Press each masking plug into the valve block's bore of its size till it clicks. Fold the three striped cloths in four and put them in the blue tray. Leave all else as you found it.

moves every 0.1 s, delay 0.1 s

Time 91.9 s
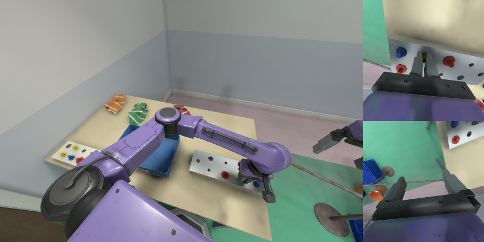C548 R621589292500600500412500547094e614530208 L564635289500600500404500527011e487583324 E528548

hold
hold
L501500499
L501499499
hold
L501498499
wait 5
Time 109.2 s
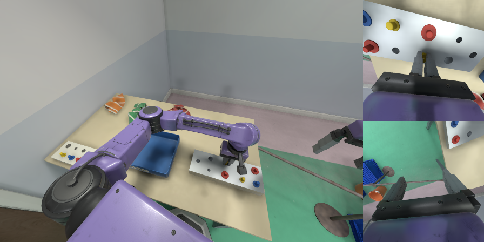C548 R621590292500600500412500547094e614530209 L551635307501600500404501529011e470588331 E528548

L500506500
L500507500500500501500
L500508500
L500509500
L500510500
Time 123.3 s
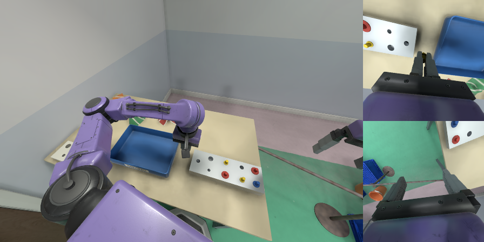C548 R621589292500600500412500547094e614530209 L507616312500600501404499528011e425578333 E528548

L549508473e558502508
L544512477e552506503
L537515481e544510499
L528514487e531509498
L520511491e522510497
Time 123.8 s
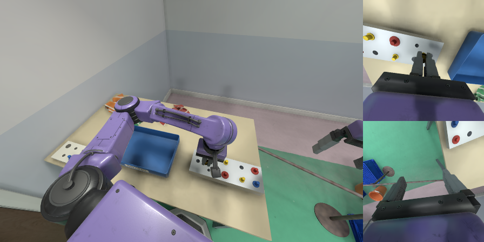C548 R621590292500600500412500547094e614530209 L526622301499600501404499528011e450580336 E528548

L511507496e511508498
L505503499e505502499
Le500500500
hold
hold
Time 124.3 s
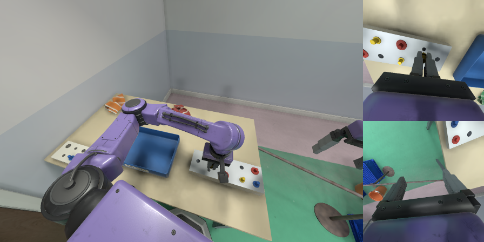C548 R621590292500600500412500547094e614530209 L530624299500600501404500528011e456582335 E528548

hold
L499502500
L499505499
L499507499499500501500
L499507499
L499506500
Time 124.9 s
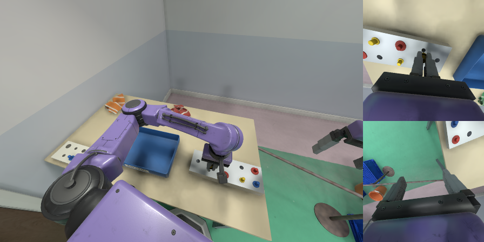C548 R621590292500600500412500547094e614530209 L530626299500600500404500528011e456583335 E528548

L499506500
L499507500
L500507500
L500507500
L500506500
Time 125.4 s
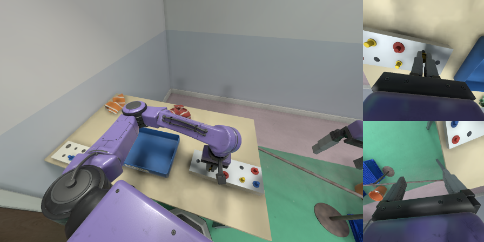C548 R621590292500600500412500547094e614530209 L530629299499600500404499528011e455584335 E528548

L500505500e499508499
L500504500
L500504500
L500504500
L500504500
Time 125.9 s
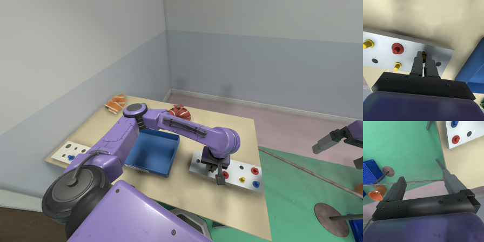C548 R621590292500600500412500547094e614530209 L530631299499600500404500528011e455587335 E528548

L500504500
L499504500
L499504500
L500504500
L500504500
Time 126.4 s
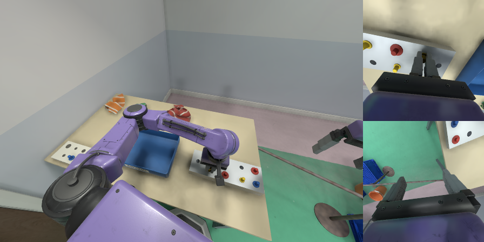C548 R621590292500600500412500547094e614530209 L530633299500600500404500528011e455588335 E528548

L500504500
hold
hold
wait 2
L500502500
L500503500
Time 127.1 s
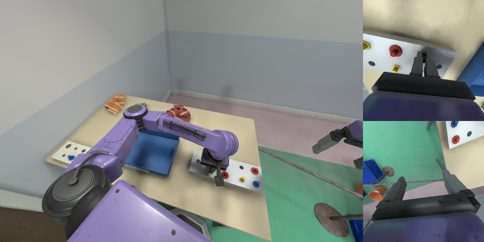C548 R621590292500600500412500547094e614530209 L530634299499600500404499528011e455589334 E528548

L500504500
L500503500
L500504500
L499505500
L499506500
L499507500
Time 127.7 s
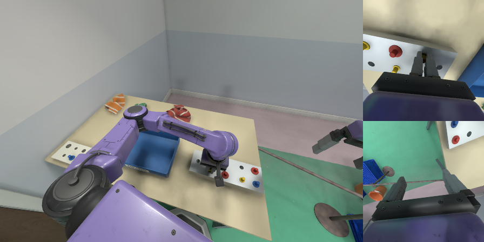C548 R621590292500600500412500547094e614530209 L530635299500600500404500528011e455589335 E528548

L499508500
L499510500
L500510500
L500511500e499511498
L500512500
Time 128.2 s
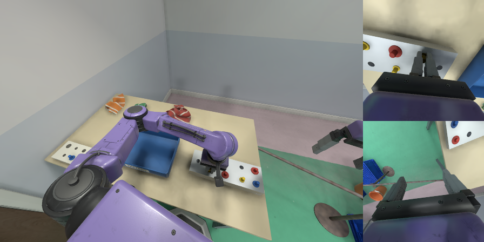C548 R621590292500600500412500547094e615530209 L530635299500600500404500528011e455589335 E528548

L499514500
L499515500
L501501501500500500500
R501501502 L500500501
hold
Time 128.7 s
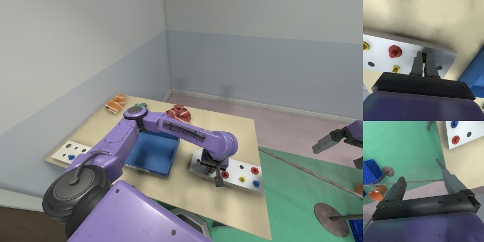C548 R621590292500600500412500547094e614530209 L530635299500600501404500528011e455590335 E528548

hold
hold
hold
L500500500499500501500
L500499500
L500498500
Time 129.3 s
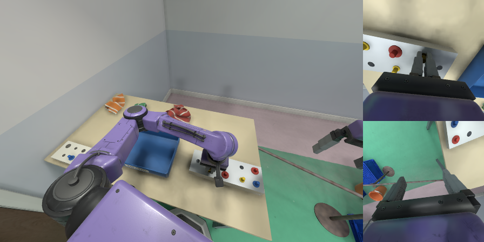C548 R621590292500600500412500547094e614530209 L530635299500600500404500528011e454589334 E528548

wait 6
L500500500500500500500
hold
hold
hold
L500500500500500500515
hold
hold
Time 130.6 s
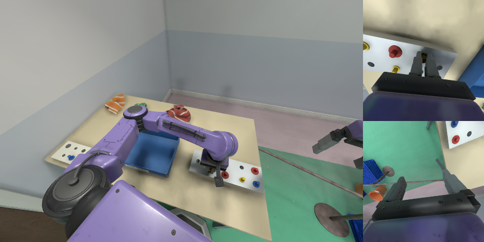C548 R621590292500600500412500547094e614530209 L530635299500600500404500528026e455589334 E528548

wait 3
L500497500
L500489500
L499480500
L496471502499501500500e499479503
L489466506e489478504
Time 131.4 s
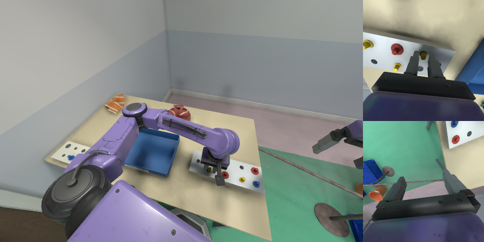C548 R621590292500600500412500547094e614530209 L530630299500600500404500528026e455586335 E528548

L476465513e476479503
L464471519e459482502
L455481525e448489498
L452490529e442497494
L451496531e440502489
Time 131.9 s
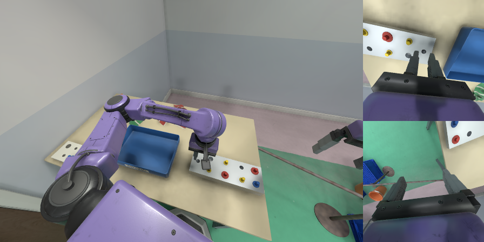C548 R621590292500600500412500547094e614530209 L516618306500600499404501529026e442578336 E528548

L452498533e443501484
L453498534e444500480
L453500534e447499477
L453500534e450499474
L452500534e453497471
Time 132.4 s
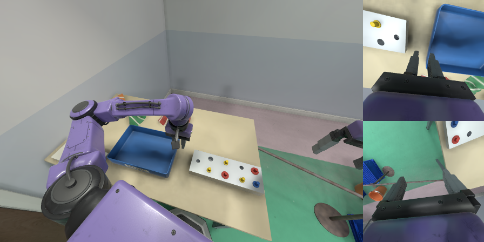C548 R621590292500600500412500547094e614530209 L495617321500600499404501529026e415578329 E528548

L452500534e456495469
L451500532500499501497e461493468
L450500531
L449500528
L448500525501500501500
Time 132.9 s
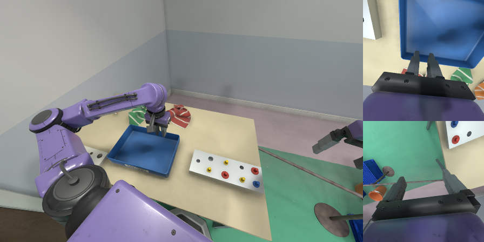C548 R621590292500600500412500547094e614530209 L473616336500600498404501528023e395576315 E528548

L446500520
L445500515
L444500510
L443500506
L443500501e482487453
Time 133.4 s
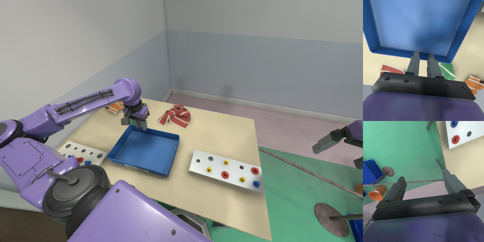C548 R621590292500600500412500547094e614530209 L448616344500600499404500528023e383570297 E528548

L443500497
L443500494
L443500491
L444501489
L444501487
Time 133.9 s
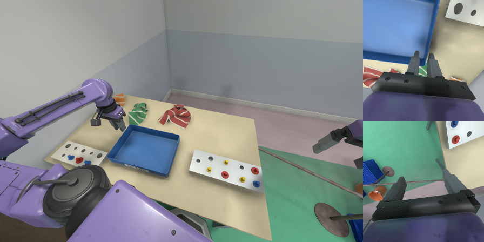C548 R621589292500600500412500547094e614530209 L422616342500600499404500528023e376566275 E528548

L445502485
L445502483
L445502482
L446502481
L447504480
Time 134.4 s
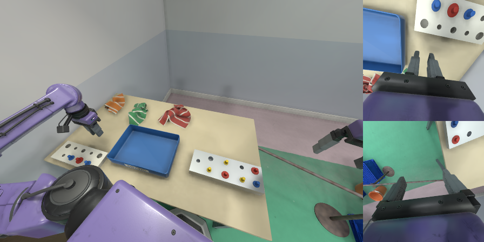C548 R621589292500600500412500547094e614530209 L397617335500600499404500528023e375567256 E528548

L448506478
L450511477e506514472
L454520475e506519474
L459526476e507523478
L466527477
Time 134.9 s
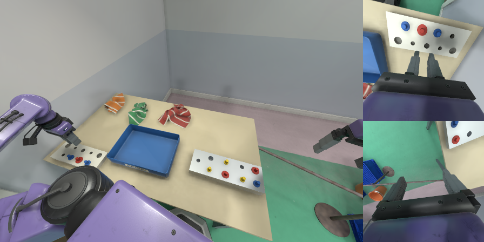C548 R621589292500600500412500547094e614530209 L374622325500600499404500528023e378572242 E528548

L474525481
L483517486
Re501500500 L490512490500500500500e502475494
L493507494e502444500
Le502447502
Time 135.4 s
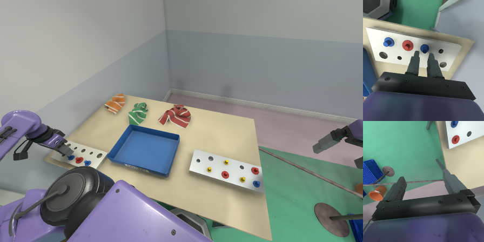C548 R621589292500600500412500547094e614530209 L365632318500600499404500528023e380576236 E528548

hold
hold
L499500500
hold
L500502500
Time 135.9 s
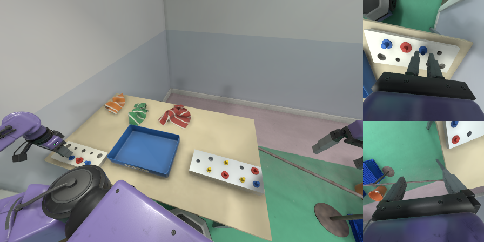C548 R621590292500600500412500547094e614530209 L364633317500600499404500528023e381563236 E528548

L501508499e500494503
L502514499e500495501
L501517499501500500500e500499500
L501515500
L500511499
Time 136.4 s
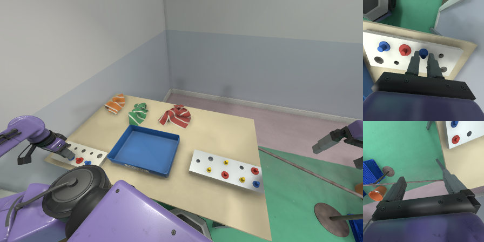C548 R621590292500600500412500547094e614530209 L364638317500600500404500528023e381563237 E528548

L500506500
L500503500
hold
hold
L500500500500500500477
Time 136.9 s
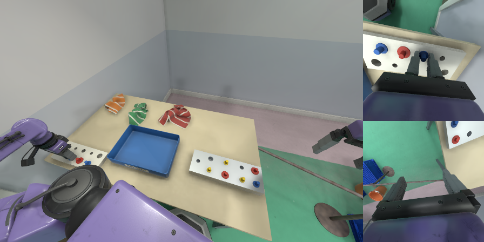C548 R621590292500600500412500547094e614530209 L364640317500600500404500528023e380564237 E528548

hold
hold
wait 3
L500496500
L500492500
L500489500
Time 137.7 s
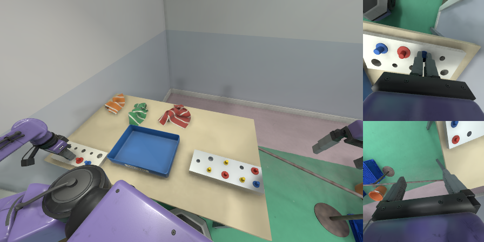C548 R621590292500600500412500547094e614530209 L364640317500600500404500528011e380563237 E528548

L500489499
L500488499e504471507
L500488500e508450515
L501486503e509451518
L503483507e505475512
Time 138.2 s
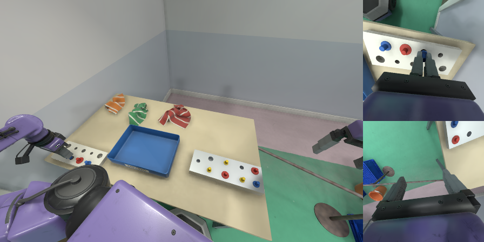C548 R621590292500600500412500547094e614530209 L364635317500600500404500528011e382554239 E528548

L506477514e501490508
L510473519
L521472525
L533473530
L544478531
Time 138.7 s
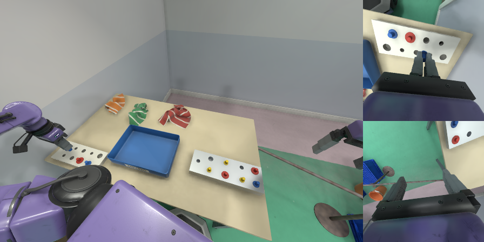C548 R621590292500600500412500547094e615531209 L368624323500600500404500528011e384545244 E528548

L549483528
L552490524
L554494522500500499500
L555496520
L556497518
